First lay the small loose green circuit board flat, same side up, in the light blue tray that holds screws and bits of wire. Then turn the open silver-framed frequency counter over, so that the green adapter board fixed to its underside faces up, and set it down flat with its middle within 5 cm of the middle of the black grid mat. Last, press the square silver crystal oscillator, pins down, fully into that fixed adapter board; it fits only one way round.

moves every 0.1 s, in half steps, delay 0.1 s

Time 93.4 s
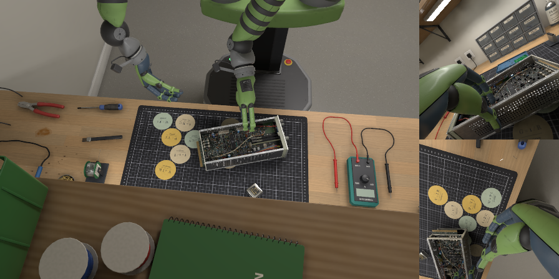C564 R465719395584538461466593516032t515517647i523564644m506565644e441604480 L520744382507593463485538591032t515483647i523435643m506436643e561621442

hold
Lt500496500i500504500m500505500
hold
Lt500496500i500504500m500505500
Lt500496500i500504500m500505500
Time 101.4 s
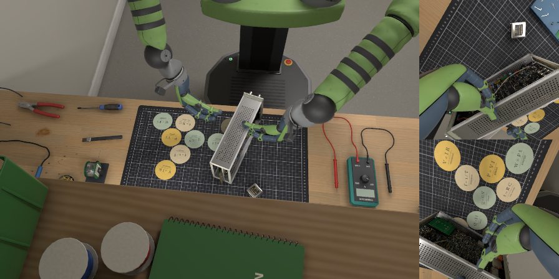C564 R497728381585537462466593515032t515517647i523564644m506565644e449611462 L521728370414533539470406514000t514467646i522453643m504453643e624644415

hold
Lt505464493i497520489
Li498519490m499510494
R503498501 L501506506
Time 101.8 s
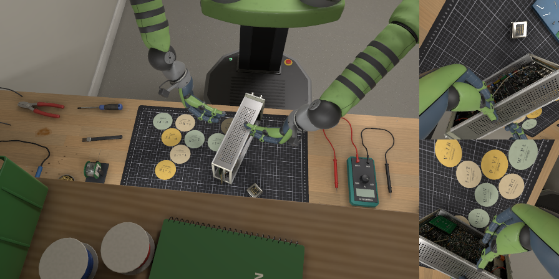C564 R498728381585537461466593515032t515517647i523564644m506565644e449611462 L521728369413531539472405513000t513467646i519454643m507454643e624645415

R511498496
R524498489500498500500
R537496480
R546496475499496498500
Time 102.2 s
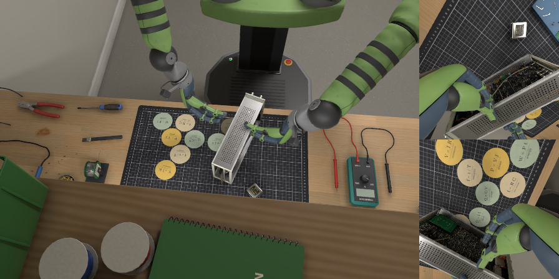C564 R501728379585537462466593515032t515517647i523564644m506565644e451611460 L521728369413531538472405513000t512467646i519453643m507454643e624644415

R544496476
R538498482
R527496487
R521498493
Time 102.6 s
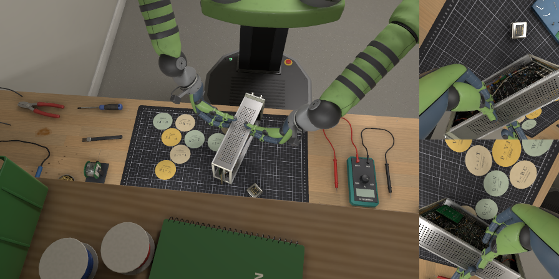C564 R508728375586536463467593514032t515517647i523564644m506565644e455613456 L521728369413531538472405513000t512467646i519453643m507453643e624644415

R512498498 Lt508464493i499518490
hold
hold
Rt500502500i500497500m500497500 Lt511464494i502516492
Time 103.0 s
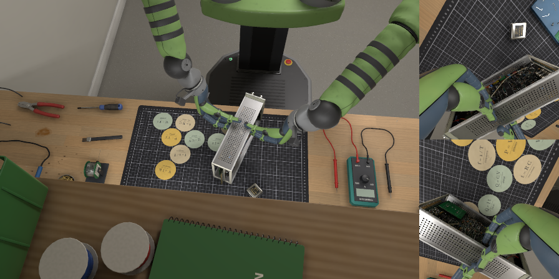C564 R509728374586536463467593515032t515517647i523564644m506565644e455613456 L521728369413531538472405513000t510467646i516454643m506453642e624644415

Rt500504500i500494500m500494500
hold
Rt500504500i500494500m500494500 Li500518490m498511494
Rt500504500i500494500m500494500
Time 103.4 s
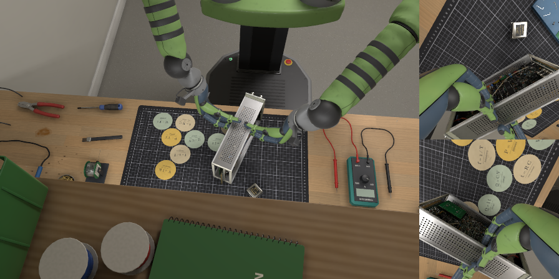C564 R510728374586536463467593514022t515521647i523558644m506559644e455613456 L521728370413531539472405513000t514467646i522454643m507453643e624644415

Rt500504500i500494500m500494500
Rt500504500i500494500m500494500 Lt504463493i490519489
Rt500504500i500494500m500494500
Rt500504499i500494499m500494499 L500506500
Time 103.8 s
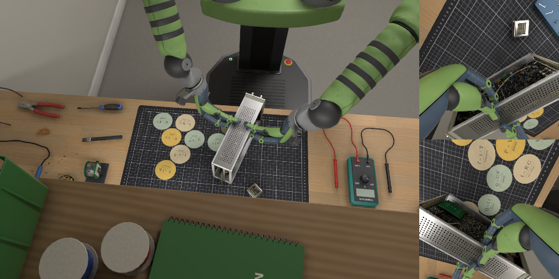C564 R510728374586536463467593514010t515526647i523550644m506551644e456613456 L521728370413531539472405513000t515467646i522454643m505454643e624645415

Rt500504499i500494499m500494499 Li497518490
Rt500504500i500498500
Rt500501500m500499500 L501506506
Rt500513500i498492496m500497498
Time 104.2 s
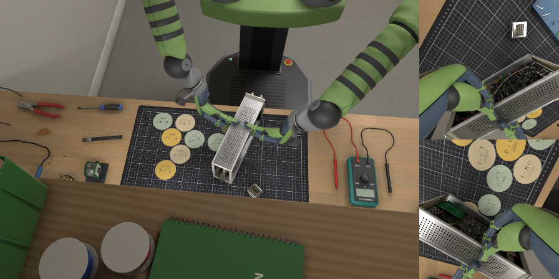C564 R510728374586536463467593514001t515530647i523546644m506547644e455613456 L521728369413531538472405513000t512467646i519453643m505453643e624645415

Rt502527497i496485491m500493495
Rt503537494i495480488m499489493
Rt503535494i495481489m499490494
Rt503535494i496480489m499489494
Rt504534494
hold
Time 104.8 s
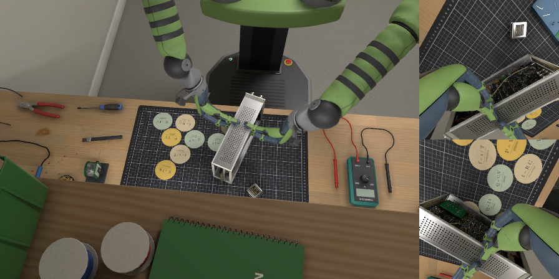C564 R510728374586536463467593514000t514532646i520546643m506546643e455613456 L521728369413531538472405513000t512467646i519453643m505453643e624644415

hold
L502510508t504482498i501510495m501506497
Lt500501500i500501500m500501500
Li499499500m500499500
Lt499500500i499498500m499498500
Lt499500500i499497500m500497500
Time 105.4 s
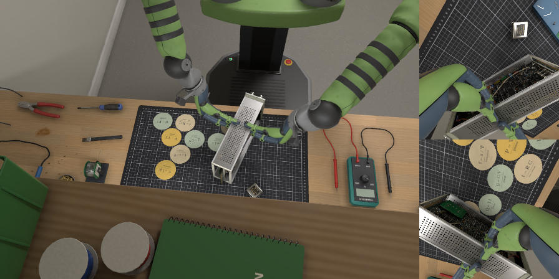C564 R510728374586536463467593514000t514532646i520546643m506547643e455613456 L522728369413531539472405513003t513471646i519453643m505453643e624645415

Lt499500500i500496500m500496500
Lt501506500i501490500m500490500
Lt502513500i503486500m500486500
Lt503513501i503488501m501488501
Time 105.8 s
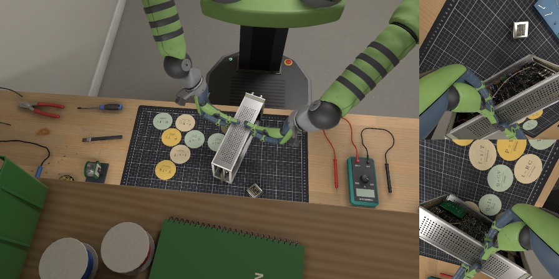C564 R510728374586536463467593514000t514532646i520546643m506547643e455613456 L522729370413531539472405513020t513477646i520443643m505442643e624645415

Lt502511500i503493501
Lt501501500
Lt500497500i501499500
L504498500
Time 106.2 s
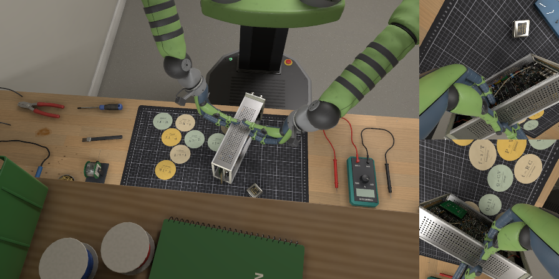C564 R510728374586536463467593514000t514532646i520546643m506547643e455613456 L521729370413531539472405513035t515486647i522436644m506436644e624645415

L512498498
L523498492
L533498489
L549492480
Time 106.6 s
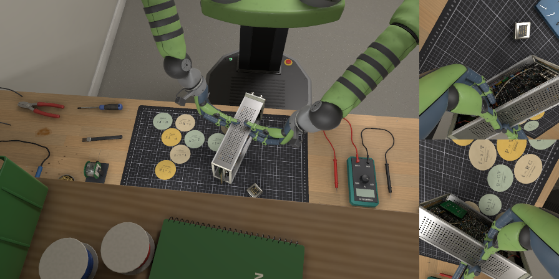C564 R510728374586536463467593514000t514532646i520546643m506547643e455613456 L525729369413531539472405513033t515483647i523435644m506436644e626645415

L570482473
L587474464
L595470462e545506507
L587472464
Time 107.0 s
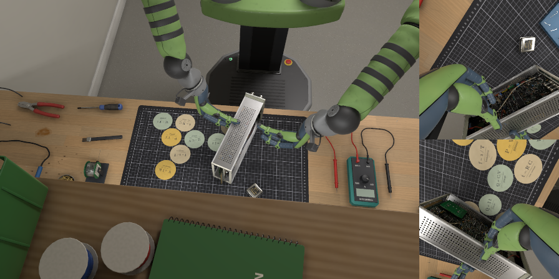C564 R510728374586536463467593514000t514533646i520546643m506547643e455613456 L539726363413531539472405513033t515483647i523435644m506436644e633644417

L573478472
L547484481
L525490491
hold
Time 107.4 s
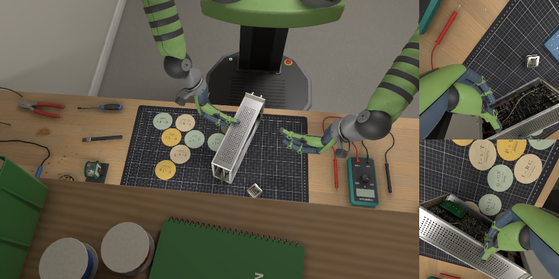C564 R510728374586536463467593514000t514532646i520546643m506547643e455613456 L549723358413531539472405512033t515483647i523435644m506436644e637645418

hold
Rt504534494i498481490
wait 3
L497498504
hold
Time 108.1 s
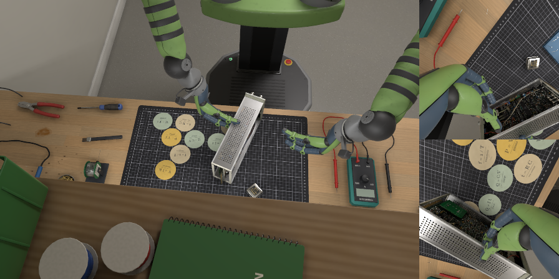C564 R510728374586536463467593514000t514532646i522546643m506547643e455613456 L549723358413531539472405512033t515483647i523435644m506436644e637645418

hold
hold
R507496501502498508500 L503496496493508499500t500503500i501497500m500496500
R514490497505498513500 L504492491488514500500t500509499i501491500m500491500
R526484493509498520500 L504492491488514500500t500509499i500491500m500490500
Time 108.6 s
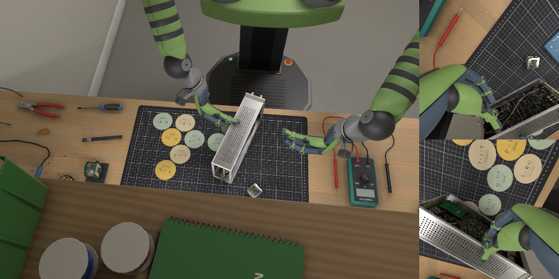C564 R510728374585538464465593515000t514532646i522546643m506547643e458611456 L549722358414532541472405515036t515485647i523434644m506434644e636645418

R531476490512500526500 L503492494493510499500
R524460489515500535500 L503492494490510499500
R511446487515498540500 L505490488487514498500
R498444483511488537500 L505488488486518499500t500501500
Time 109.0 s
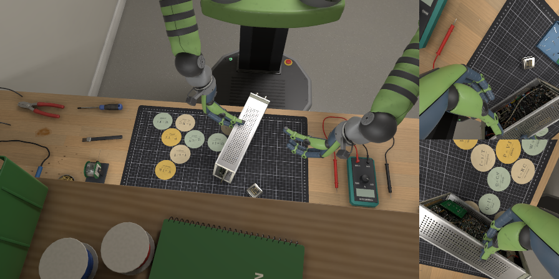C564 R514725373578554468451584522000t514534646i522547644m506547644e476605456 L550721356418535545473407523052t515492646i523426644m506425644e635645417

R489452481506476528500t503531494m499486492 L505486488486520499500
R487462480504464520500 L504488486483520498500
R482468480503458514500 L504488486483520498500
R485472481502456512500 L504488486483520498500
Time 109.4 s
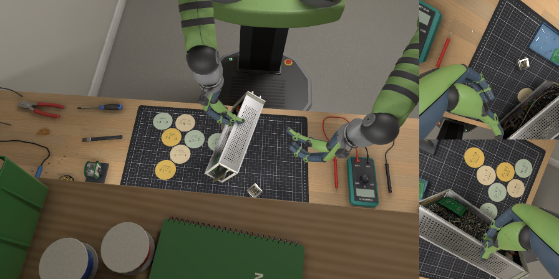C564 R511718370571569485433573514000t514535646i522548644m506548644e483605455 L551720353425542552476410537052t515493646i523426644m506425644e633645416

R485476481501456511500 L507486487483520498500
R487480480500456512500 L506486485483520498500
R488484482500456512500 L507488487483518498500
R489486483498456513500 L505488488484518500500
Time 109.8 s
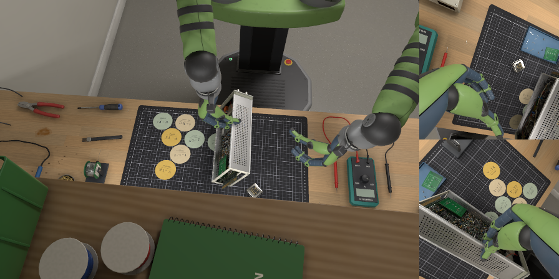C564 R509715367568573503427568497000t514535646i522548644m505548644e483608451 L553718351432547556479414547052t515493646i523426644m506425644e631645416

R489490483498456513500 L505488488484518500500
R489490483495456512500 L502488487483520498500
R488492482495456512500 L502490487483520498500
R489492483495456512500 L500490488483520498500
